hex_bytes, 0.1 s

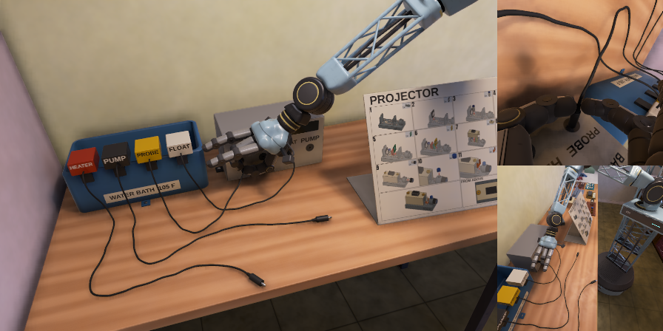R -63 557 793, -71 70 -6, -65 -68 -35, 5, tips 0 -17 157, 30 112 167, 0 11 158, -30 111 167. Camera 617, -4 56 82, 100 7 0

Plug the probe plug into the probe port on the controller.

81E83479D8007FF801D6D8007EE80880080D7F180080080080081E7E6
